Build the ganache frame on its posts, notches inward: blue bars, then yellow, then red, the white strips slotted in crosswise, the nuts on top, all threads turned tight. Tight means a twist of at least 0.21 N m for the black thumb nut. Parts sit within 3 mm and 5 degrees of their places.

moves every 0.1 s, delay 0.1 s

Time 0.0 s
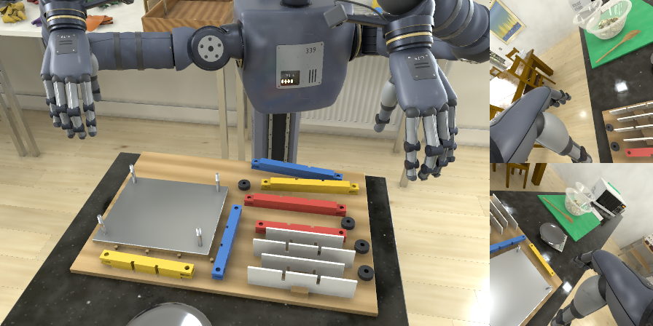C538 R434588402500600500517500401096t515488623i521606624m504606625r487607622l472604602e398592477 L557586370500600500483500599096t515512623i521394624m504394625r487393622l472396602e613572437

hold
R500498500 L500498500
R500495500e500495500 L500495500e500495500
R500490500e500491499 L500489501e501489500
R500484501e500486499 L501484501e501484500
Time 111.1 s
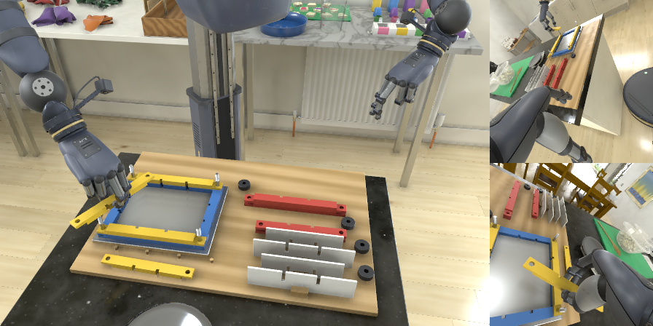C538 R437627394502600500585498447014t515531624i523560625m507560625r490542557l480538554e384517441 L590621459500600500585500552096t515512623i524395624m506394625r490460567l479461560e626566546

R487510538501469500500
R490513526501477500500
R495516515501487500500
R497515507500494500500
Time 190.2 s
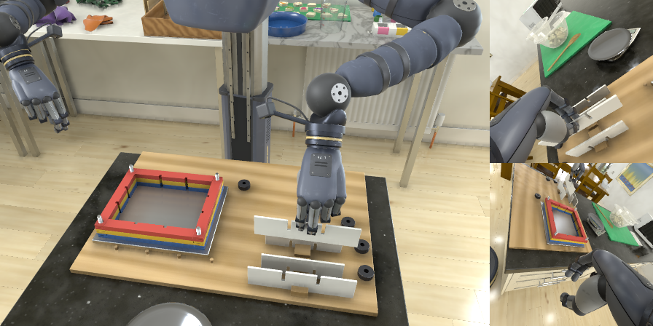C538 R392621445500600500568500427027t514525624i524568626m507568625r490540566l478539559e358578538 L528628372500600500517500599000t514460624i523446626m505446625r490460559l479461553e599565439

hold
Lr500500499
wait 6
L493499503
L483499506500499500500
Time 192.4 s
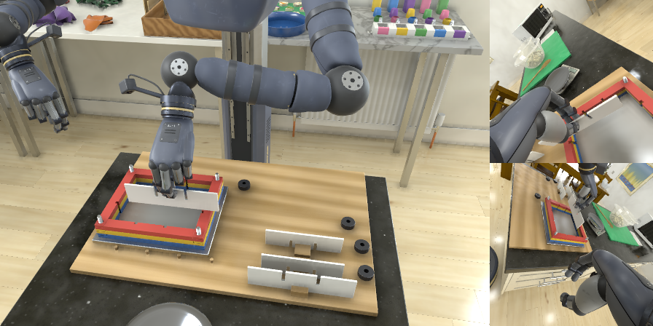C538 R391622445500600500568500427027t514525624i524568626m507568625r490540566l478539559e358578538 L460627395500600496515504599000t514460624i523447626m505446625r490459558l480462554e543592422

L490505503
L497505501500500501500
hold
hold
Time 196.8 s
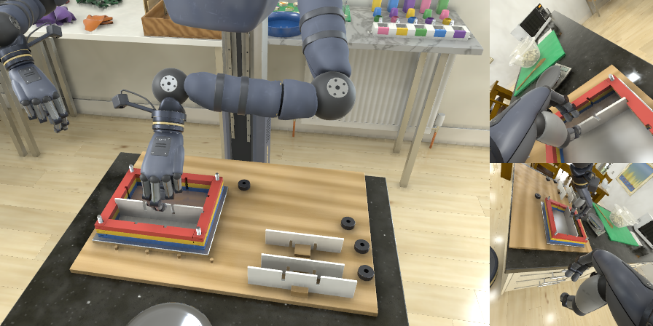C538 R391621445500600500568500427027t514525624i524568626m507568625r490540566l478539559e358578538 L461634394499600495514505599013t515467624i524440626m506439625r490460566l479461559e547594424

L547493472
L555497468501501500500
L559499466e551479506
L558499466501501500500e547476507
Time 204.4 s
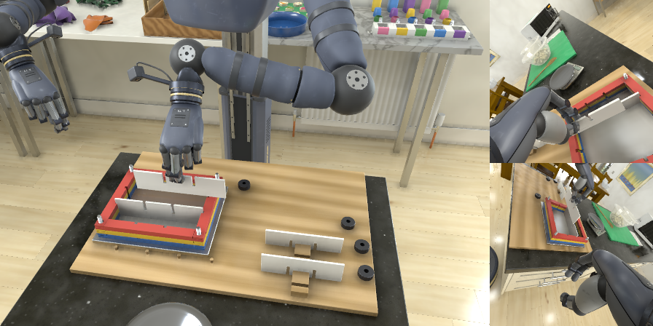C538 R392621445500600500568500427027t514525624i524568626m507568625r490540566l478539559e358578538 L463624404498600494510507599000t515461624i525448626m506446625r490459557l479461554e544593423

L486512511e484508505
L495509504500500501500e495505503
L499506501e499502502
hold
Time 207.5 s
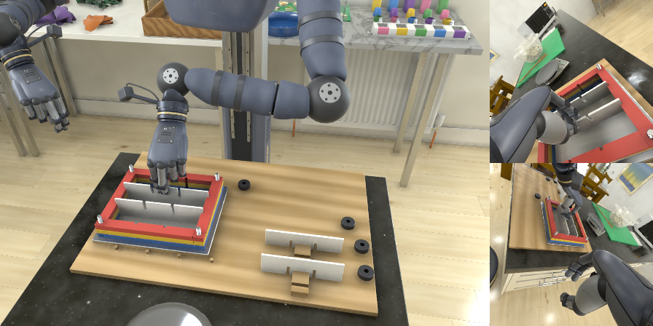C538 R392621445500600500568500427027t514525624i524568626m507568625r490540566l478539559e358578538 L458639408498600493509507599000t515461624i525448626m506446625r490459557l479461554e542599428

hold
hold
L501500500
hold
L501500500
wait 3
Lt501490497i498506498m500505498l500501500
Lt500501500i500501500m500501500l500500501
Lt500501500i500498500m500498500l500499500
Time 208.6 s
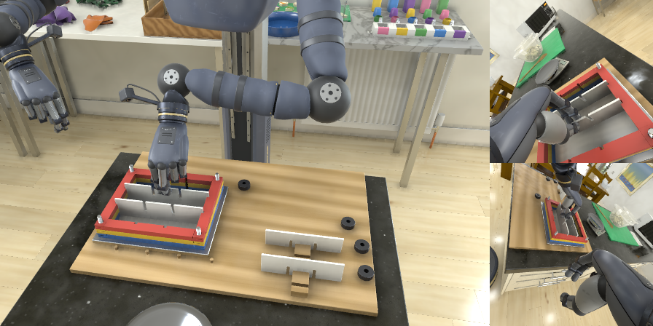C538 R392621445500600500568500427027t514525624i524568626m507568625r490540566l478539559e358578538 L458639408498600493509507599000t515462624i525448626m507446625r490459557l479462554e542599428

Lt500502500i500496500m500497500l501499500
Lt500503500i500495500m500496500
Lt500505500i500492500m500495500r500500502l501500501
Lt500503500i499494499r500502503l501501502
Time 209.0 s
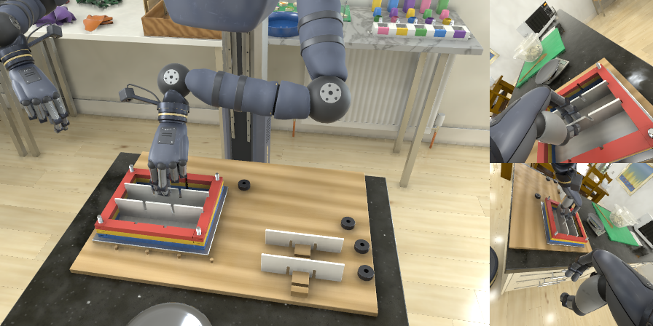C538 R392621445500600500568500427027t514525624i524568626m507568625r490540566l478539559e358578538 L458639408498600493509507599008t514465624i525442626m507442625r490459557l479461554e542599428

Lr500501506l501501503
Li499499500r500500504l500500502
Lr500500503l500500502
L500498500r500500502
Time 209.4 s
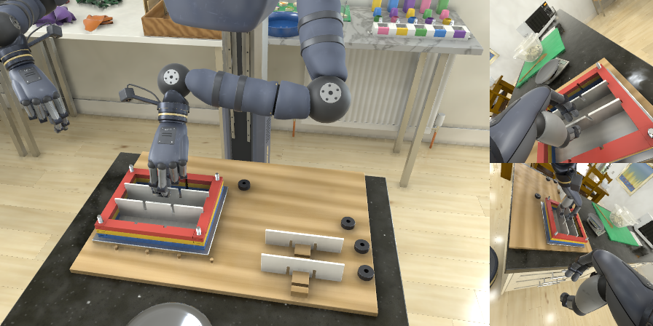C538 R392621445500600500568500427027t514525624i524568626m507568625r490540566l478539559e358578538 L458639408498600493509507599013t514467624i524439626m507439625r490460562l479461557e542599428

L501495500r500500502l500500502
L506491498r500500502
L514489494r500500502e514492494
L528489488501501500500e529487493
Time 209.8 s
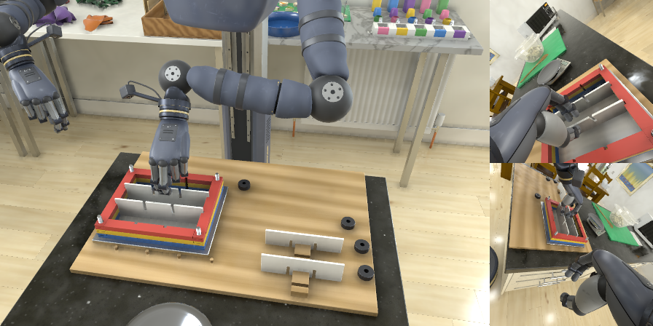C538 R392622445500600500568500427027t514525624i524568626m507568625r490540566l478539559e358578538 L461636407498600493509507599013t515467624i524439626m507439625r490460565l478461559e545597426

L543491481r500499501e546483496
L556494476501502499500e558479502
L564497473502502499500e565473507
L567499472503502499500e566467512
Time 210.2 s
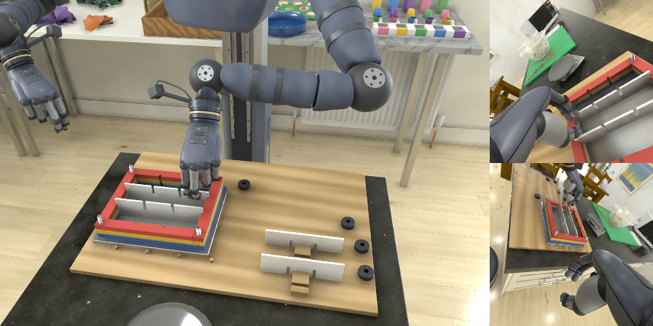C538 R392621445500600500568500427027t514525624i524568626m507568625r490540566l478539559e358578538 L483633397499600495511505599013t515467624i524439626m507439625r490460566l478461559e568588426

L567499471502503499500e562463516
L566499472502503499500e556461520
L566499472502502500500e549459522
L560500474502502500500
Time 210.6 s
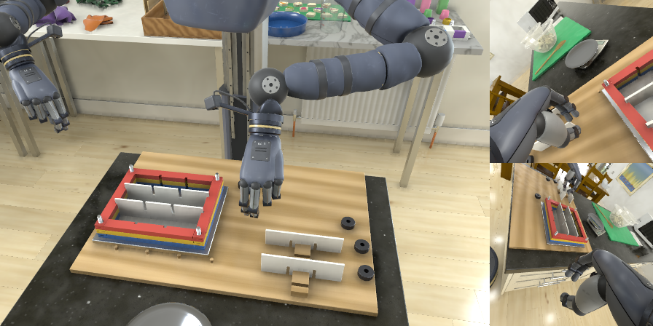C538 R392621445500600500568500427027t514525624i524568626m507568625r490540566l478539559e358578538 L511633385499600499515501599013t515467624i524439626m507439625r490460566l478461559e592572434

L551502478
L536504485501501499500
L521505491
L509504496
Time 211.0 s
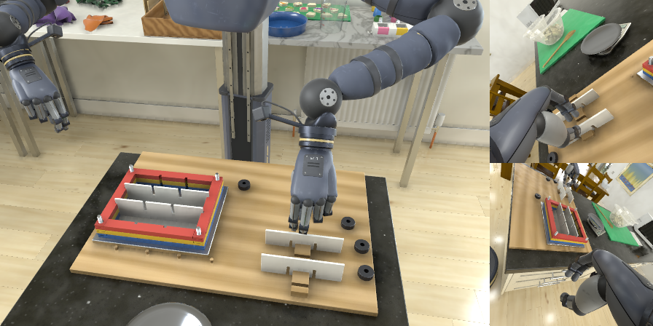C538 R392621445500600500568500427027t514525624i524568626m507568625r490540566l478539559e358578538 L528634378500600500517500599013t514467624i524439626m507439625r490460566l478461559e600563440

hold
L500501500
hold
L500500500
L500502500
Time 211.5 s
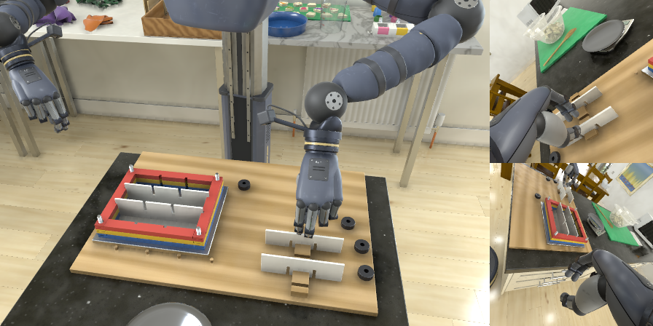C538 R392621445500600500568500427027t514525624i524568626m507568625r490540566l478539559e358578538 L528635377500600500517500599013t514467624i524439626m507439625r490460566l478461559e601563440

L500506501
L500511501499500501500
L500516501
L501516501
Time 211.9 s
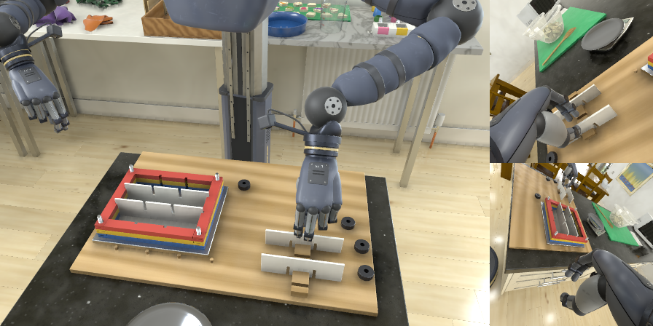C538 R392621445500600500568500427027t514525624i524568626m507568625r490540566l478539559e358578538 L528639378499600499517501599013t514467624i524439626m507439625r490460566l478461559e600565440

L500511500
L500506500
hold
hold
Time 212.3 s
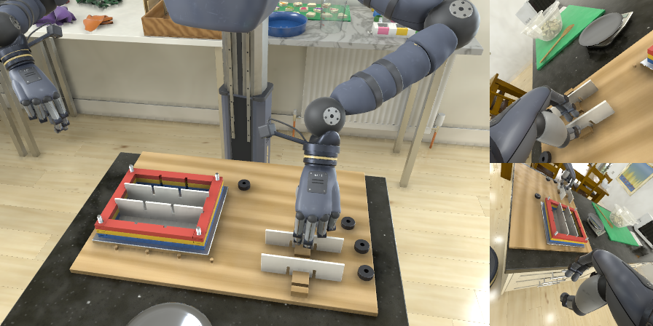C538 R392621445500600500568500427027t514525624i524568626m507568625r490540566l478539559e358578538 L528643378499600499517501599013t514467624i524439626m507439625r490460566l478461559e599566440

hold
Lt501495500i500506499m500505500
hold
Lt500495500i500506500m500505500
Lt500496500i500504500m500505500
Lt500496500i500505500m500505500
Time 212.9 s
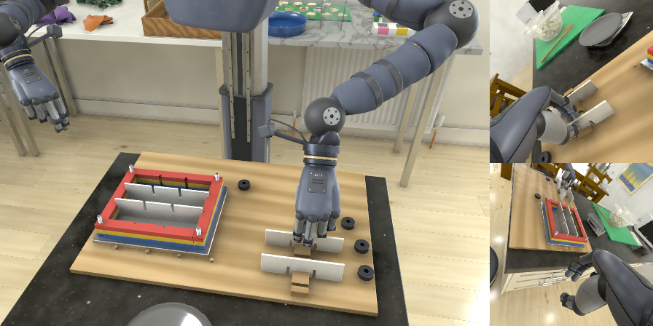C538 R392621445500600500568500427027t514525624i524568626m507568625r490540566l478539559e358578538 L528642378499600499517501599003t515462624i524445626m507444625r490460566l478461559e599566440

Lt500499500i500501500m500501500
Lt501490496i499504498m499503497r500500499
Lt502482493i498507497m499506496r500500497l501499498
Lt503478491i497510496m499509495
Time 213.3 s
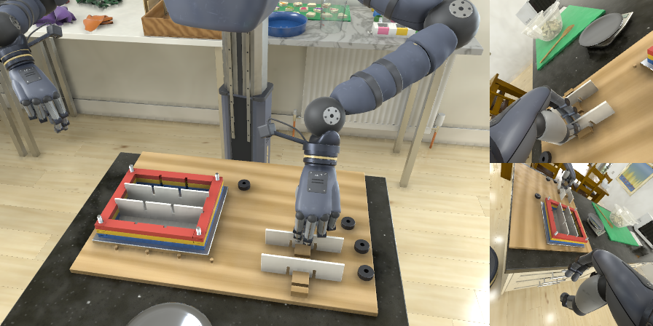C538 R392621445500600500568500427027t514525624i524568626m507568625r490540566l478539559e358578538 L528642378499600499517501599000t515461624i524446625m506446625r490460565l478461559e599566440

Li497510496r500500497l501499497
L500497500i497511495m499510495r500500497
L500493500l500500498
L500484500t502480492r500500497l500500498
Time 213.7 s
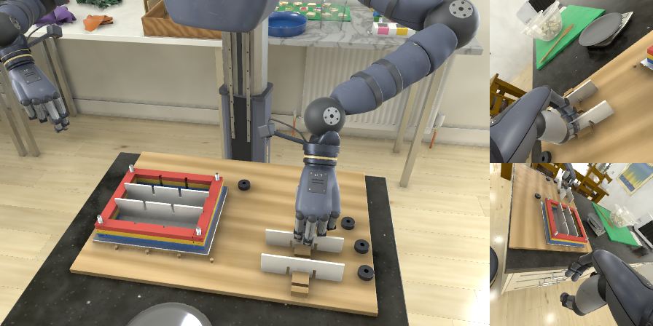C538 R392621445500600500568500427027t514525624i524568626m507568625r490540566l478539559e358578538 L528642378499600499517501599000t515460624i523446625m506446625r490460561l479460556e600566440

L500472500
L500468501i498510496r500499497l500499498
L500473501
L500483500r500499498l500499498
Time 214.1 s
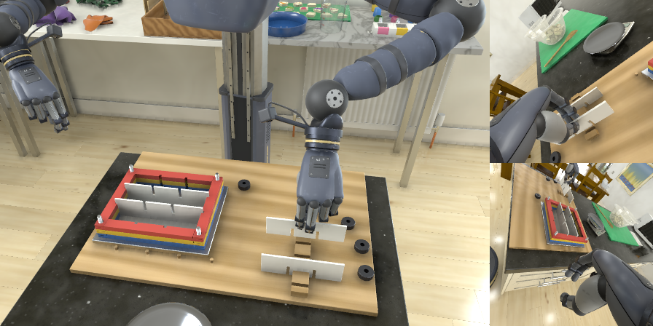C538 R392621445500600500568500427027t514525624i524568626m507568625r490540566l478539559e358578538 L528631378499600499517501599000t515460624i523446625m506446625r490459559l479460553e602561441

hold
Lr500499498l500499498
hold
hold
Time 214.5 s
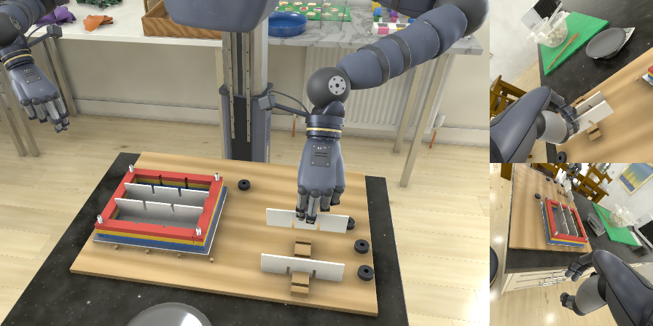C538 R392621445500600500568500427027t514525624i524568626m507568625r490540566l478539559e358578538 L528628378499600499517501599000t515460624i523446625m506446625r490458556l478458551e602560441

Lr499499500l501501502
hold
hold
Ll501502501
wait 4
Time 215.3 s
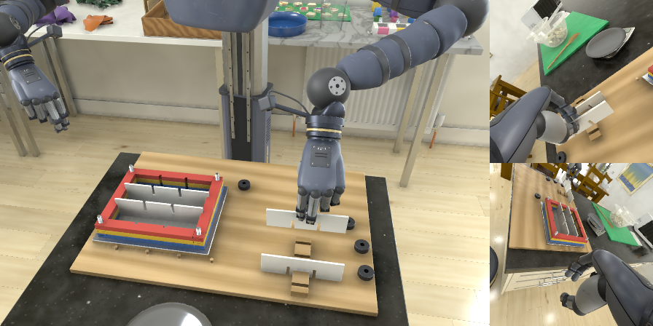C538 R392621445500600500568500427027t514525624i524568626m507568625r490540566l478539559e358578538 L528628378499600499517501599000t515460624i523446625m506446625r490457557l479461553e602560441

hold
L498496501500502500500
L493492503499504500500
L482489506499510500500
L469490510499518500500
L454493515498527501500e489506488
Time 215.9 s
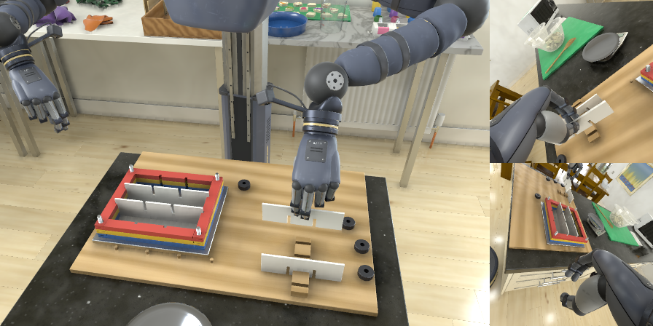C538 R392621445500600500568500427027t514525624i524568626m507568625r490540566l478539559e358578538 L523625380499600498527502596000t515460624i523446625m506446625r490457557l479461553e601561439

L442496519498533502500
L437497520498536502500
L435499521499537502500
L434500521499538503500
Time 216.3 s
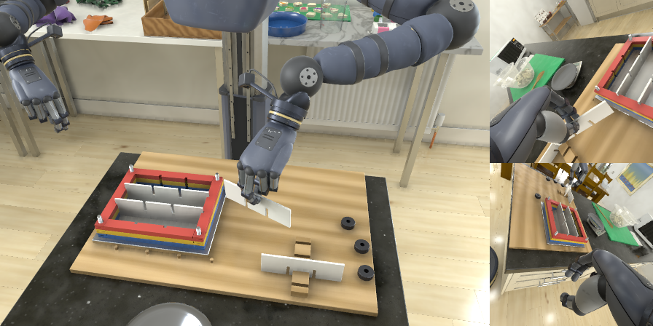C538 R392621445500600500568500427027t514525624i524568626m507568625r490540566l478539559e358578538 L499623388496600497569505572000t515460624i523446625m506446625r490457557l479461553e592567431

L434500521499539503500
L434500521499538503500
L435500521499537503500
L442501519500534503500e449506475
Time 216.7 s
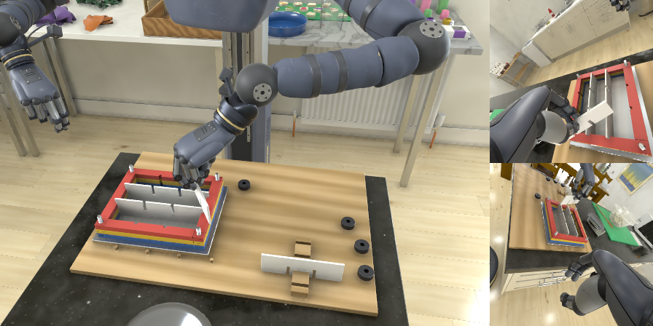C538 R392621445500600500568500427027t514525624i524568626m507568625r490540566l478539559e358578538 L470623397491600500597509524000t515460624i523446625m506446625r490457557l479461553e572573420

L451502516500529503500
L465504511500521502500
L478506507500514501500
L491505503
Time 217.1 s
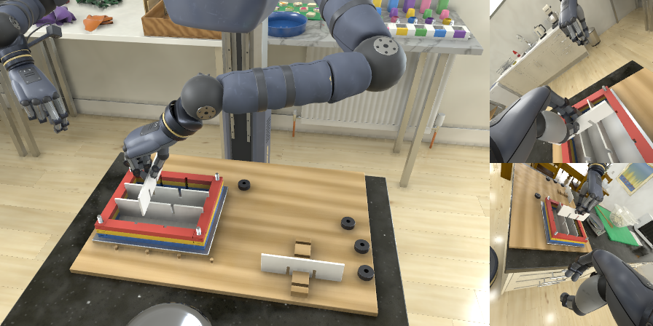C538 R391622445500600500568500427027t514525624i524568626m507568625r490540566l478539559e358578538 L451625403489599504598511486000t515460624i523446625m506446625r490457557l479461553e556575414

L498504501
hold
hold
hold
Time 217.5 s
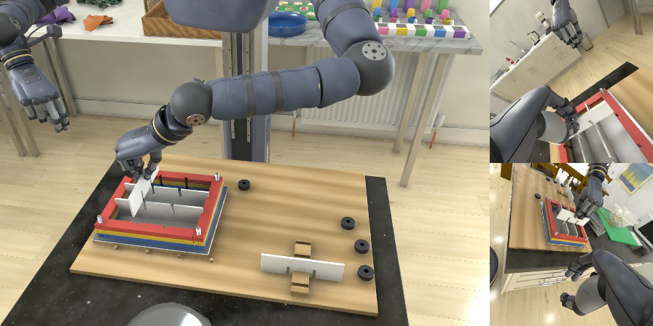C538 R392621445500600500568500427027t514525624i524568626m507568625r490540566l478539559e358578538 L450626404489599504598512483000t515460624i523446625m506446625r490457557l479461553e555576414

L503501500501500503500
L505502500501501506500
L504505500500500505500
L502506500
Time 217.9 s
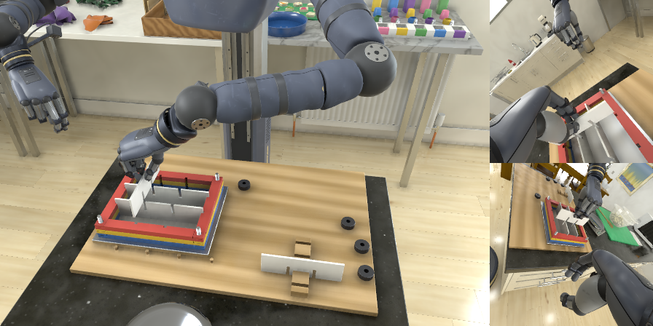C538 R392622445500600500568500427027t514525624i524568626m507568625r490540566l478539559e358578538 L451627404484599505597517483000t515460624i523446625m506446625r490457557l479461553e558578416

L500508500
L499509500
L500509501
L501507500
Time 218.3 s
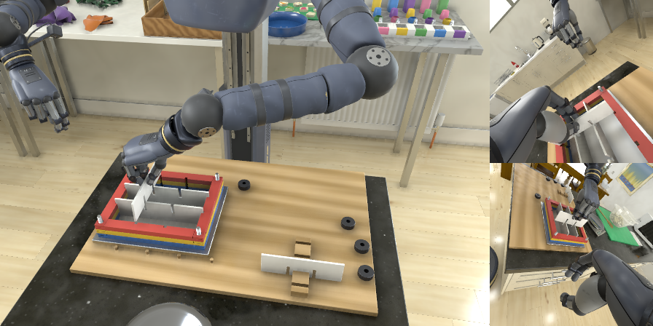C538 R392622445500600500568500427027t514525624i524568626m507568625r490540566l478539559e358578538 L451630404483598505597518483000t515460624i523446625m506446625r490457557l479461553e558580417

L501503500
hold
L500500500
hold
